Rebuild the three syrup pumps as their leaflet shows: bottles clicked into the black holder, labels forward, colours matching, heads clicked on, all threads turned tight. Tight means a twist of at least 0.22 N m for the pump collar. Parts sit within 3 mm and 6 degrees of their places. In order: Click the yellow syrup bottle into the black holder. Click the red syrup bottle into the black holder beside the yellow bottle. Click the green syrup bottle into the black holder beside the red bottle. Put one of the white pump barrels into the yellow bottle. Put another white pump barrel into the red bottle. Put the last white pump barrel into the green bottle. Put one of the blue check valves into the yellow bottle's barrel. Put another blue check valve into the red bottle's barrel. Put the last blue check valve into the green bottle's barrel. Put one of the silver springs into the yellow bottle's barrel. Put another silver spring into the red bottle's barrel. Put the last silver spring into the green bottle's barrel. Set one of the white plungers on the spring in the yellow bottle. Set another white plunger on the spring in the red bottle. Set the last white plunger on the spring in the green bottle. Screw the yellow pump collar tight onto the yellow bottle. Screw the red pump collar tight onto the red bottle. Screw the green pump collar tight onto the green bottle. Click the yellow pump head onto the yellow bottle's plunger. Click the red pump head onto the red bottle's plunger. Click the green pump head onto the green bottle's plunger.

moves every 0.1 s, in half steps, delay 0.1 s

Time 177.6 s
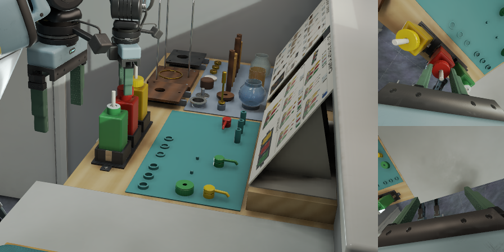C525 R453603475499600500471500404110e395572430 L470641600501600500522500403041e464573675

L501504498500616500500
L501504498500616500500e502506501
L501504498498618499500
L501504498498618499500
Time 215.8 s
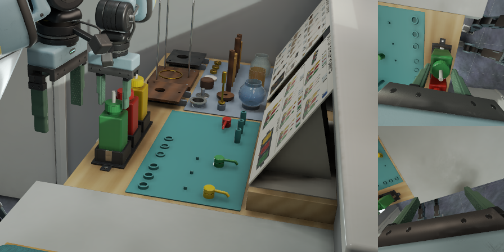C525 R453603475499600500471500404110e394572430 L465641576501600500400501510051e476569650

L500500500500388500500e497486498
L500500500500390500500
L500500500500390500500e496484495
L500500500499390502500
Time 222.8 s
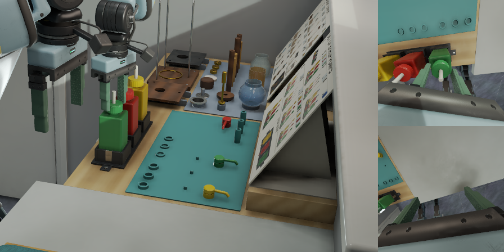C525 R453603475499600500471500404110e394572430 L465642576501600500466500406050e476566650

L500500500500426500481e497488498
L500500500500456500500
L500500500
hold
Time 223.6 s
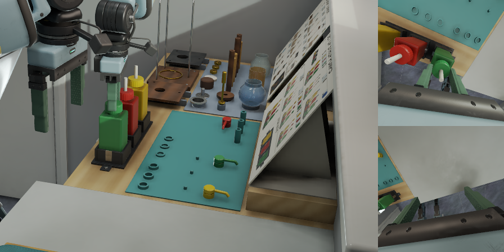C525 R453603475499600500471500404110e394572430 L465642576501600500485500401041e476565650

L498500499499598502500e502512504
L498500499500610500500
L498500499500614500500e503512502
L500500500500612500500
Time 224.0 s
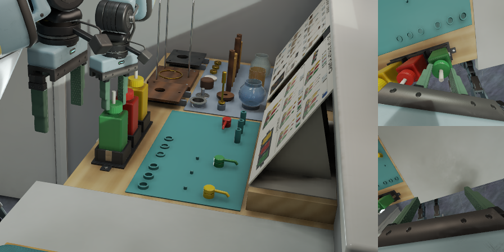C525 R453603475499600500471500404110e394572430 L465642576501600500426501433041e476568650

L500500500500612500500e503514502
L500500500500614500500
L500500500500612500500e502508501
L500500500500612500500
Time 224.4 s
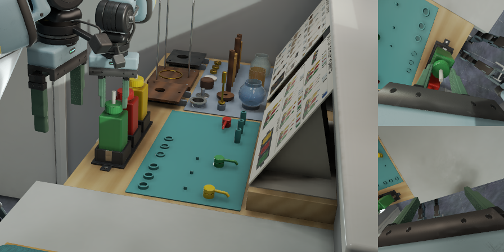C525 R453603475499600500471500404110e394572430 L465642576501600500401501510041e477571651

L501500498500612500500e503510499
L501500498500612500500
L500500500500614500500e502508501
L501500498500614500500
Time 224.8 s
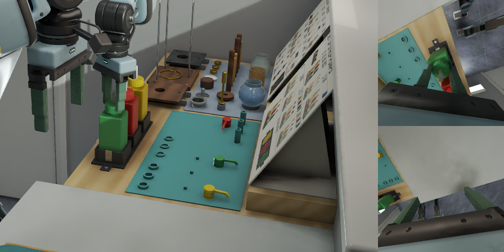C525 R453603475499600500471500404110e394572430 L465642576501600500450501587041e478573651

L501500498500612500500
L501500498500612500500e502506501
L501500498500612500500
L501500498500612500500
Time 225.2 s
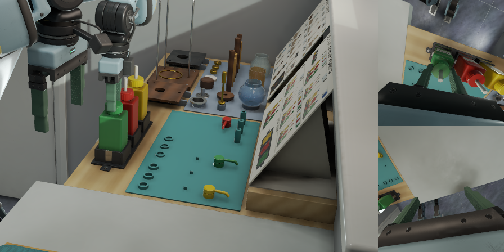C525 R453603475499600500471500404110e394572430 L465642576501600500531500595041e478576651

L501500498500612500500e502508501
L501500498500612500500
L501500498500612500500e502506501
L501500498500596500500
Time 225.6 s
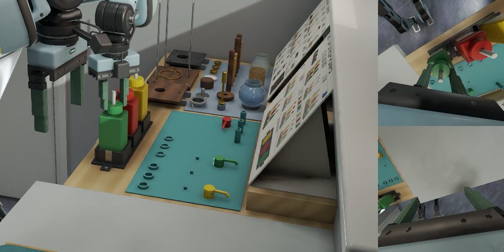C525 R453603475499600500471500404110e394572430 L465642576501600500587500550041e478577652

L499500497500574500500
L499500497500544500500
hold
hold
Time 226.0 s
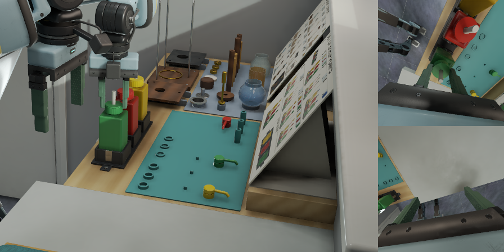C525 R453603475499600500471500404110e394572430 L465642576501600500600499505041e479579651

L499500497498500499510
L499500497498500499509
L500500500500498500500
L500500500500478500500
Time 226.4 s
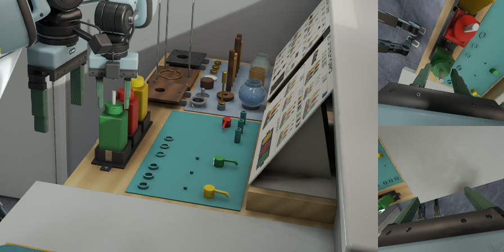C525 R453603475499600500471500404110e394572430 L465642576501600500600499505050e479579652

L500500500500452500500e500492500
L500500500500424500500
L500500500500400500500e498490503
L500500500499390502500
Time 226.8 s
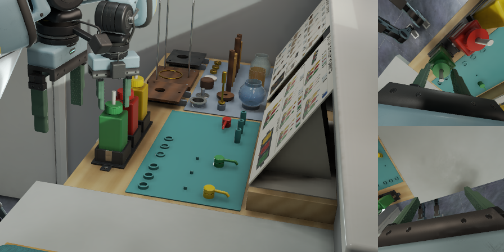C525 R453603475499600500471500404110e394572430 L465642576501600500589499546050e478578651

L500500500500388500500e498488499
L500500500500388500500
L500500500500388500500e498488496
L499500502500386500500
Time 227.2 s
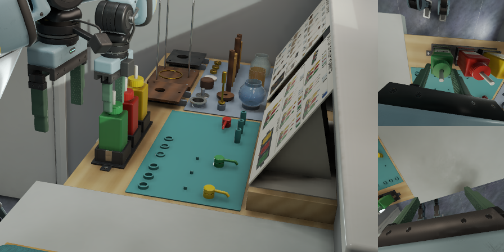C525 R453603475499600500471500404110e394572430 L465642576501600499525500597050e478576651

L500498500500388500500e497486501
L500500500500388500500
L500500500500388500500
L500500500500388500500e498490499
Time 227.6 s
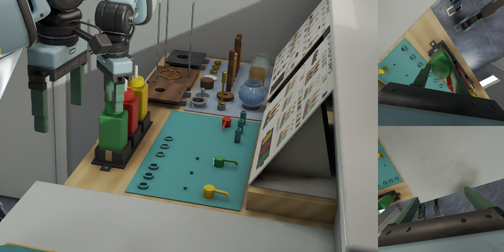C525 R453603475499600500471500404110e394572430 L465642576501600500444501583050e478574651

L500500500499388502500
L500500500499388502500e496484500
L500500500502388501500
L500500500502388501500
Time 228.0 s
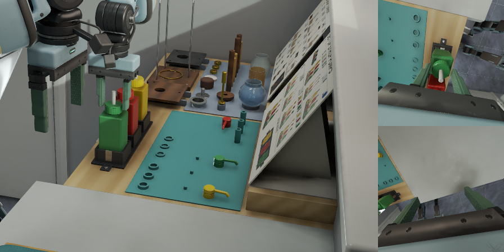C525 R453603475499600500471500404110e394572430 L465642576501600500400501503050e477570650

L500502500500386500500e498490496
L502500501500386500500
L500498500500388500500e495482497
L500500500500388500500
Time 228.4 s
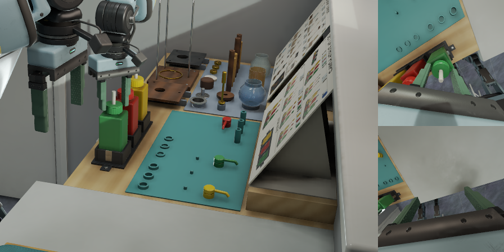C525 R453604475499600500471500404110e394572430 L465642576501600500432500427050e476568650

L500500500500388500500
L500500500500404500500
L500500500500426500481e497486498
L500500500500456500500
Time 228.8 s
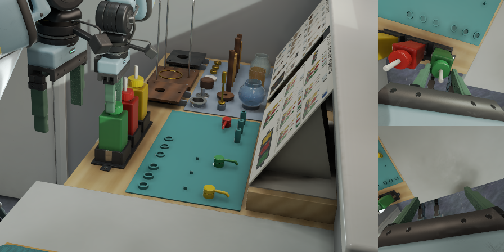C525 R453603475499600500471500404110e394572430 L465642576501600500490500401050e476567650

hold
hold
hold
L498500499500522500500
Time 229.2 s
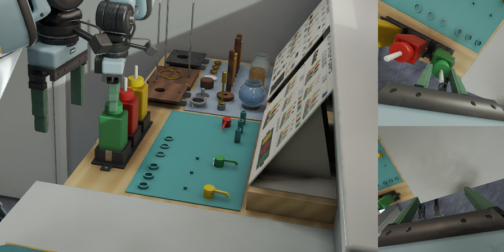C525 R453603475499600500471500404110e394572430 L465642576501600500503500400041e475565649

L498500499500548500500
L498500499500578500500
L498500499500602500500e503512502
L498500499500612500500
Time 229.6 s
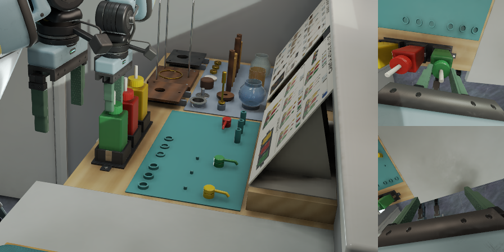C525 R453603475499600500471500404110e394572430 L465642576501600500461500408041e476567650

L498500499500616500500e503514502
L498500499499616502500e502512504
L500500500499616502500
L500500500500614500500e502508501
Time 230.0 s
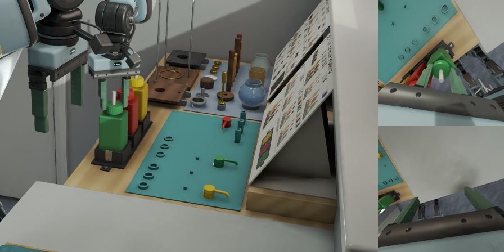C525 R453603475499600500471500404110e394572430 L465642576501600500405501470041e477569650

L500500500500614500500
L500500500500616500500
L500500500500616500500e502512504
L500500500500616500500
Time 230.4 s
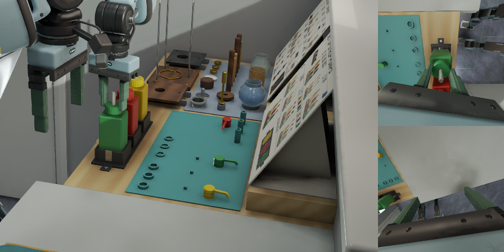C525 R453603475499600500471500404110e394572430 L465642576501600500415501552041e477572651

L500500500500616500500e502510501
L501500498500614500500
L501500498500614500500e502506501
L501500498500614500500
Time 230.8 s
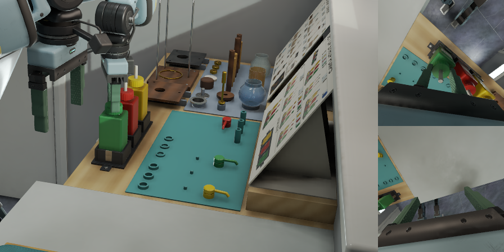C525 R453603475499600500471500404110e394572430 L465643576501600499484501599041e478575651

L501500498500616500500
L501500498500616500500e502508501
L501500498500614500500
L501500498500598500500
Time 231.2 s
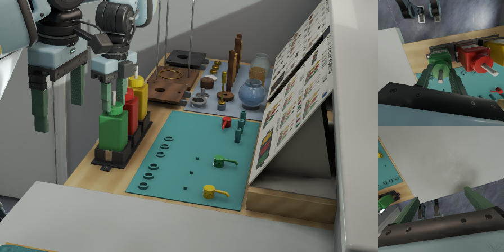C525 R453603475499600500471500404110e395572430 L465643576500600500572500569041e478577652

L501500498500576500500e501502498
L501500498500544500500
hold
L499500497498504499500
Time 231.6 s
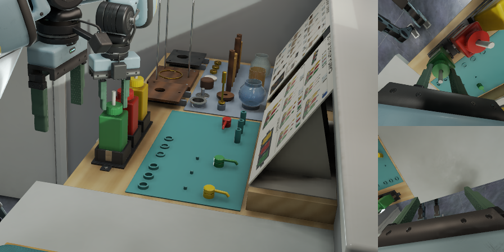C525 R453603475499600500471500404110e394572430 L465643576500600500592500539041e478578652

hold
L499500497500502500500
L499500497500506500500
L501500498500508500500
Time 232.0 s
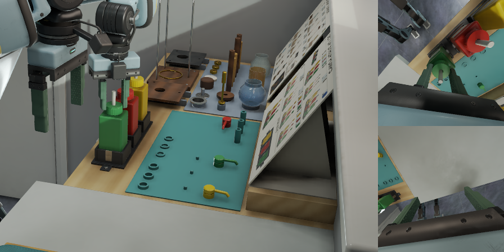C525 R453603475499600500471500404110e394572430 L465643576500600500593500538041e478578652

L501500498500508500500
hold
hold
L499500497498506499500
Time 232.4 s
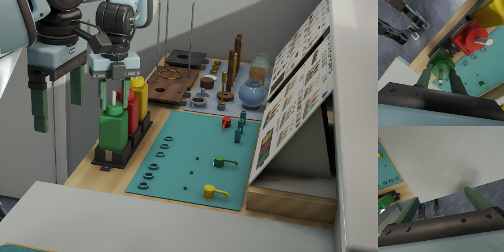C525 R453603475499600500471500404110e394572430 L465643576500600500594500535041e478578651

L499500497498510499500
L500500500500508500500
hold
hold
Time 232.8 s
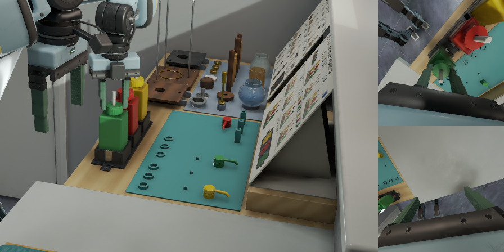C525 R453603475499600500471500404110e394572430 L465643576501600500595500531041e478578652

hold
L500500500500506500500
L500500500500510500500
hold
hold
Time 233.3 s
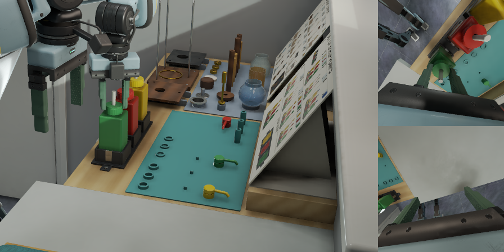C525 R453603475499600500471500404110e394572430 L465643576501600500596500528041e478578652

L500500500500504500500
hold
hold
L500500500500502500510
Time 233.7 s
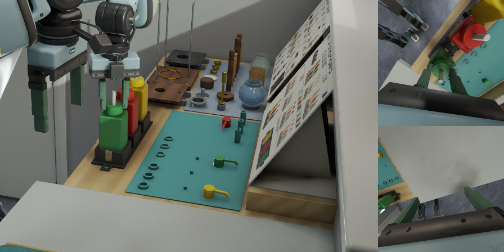C525 R453603475499600500471500404110e394572430 L465643576501600500596500527041e478578652

hold
hold
hold
L500492500
L500478500
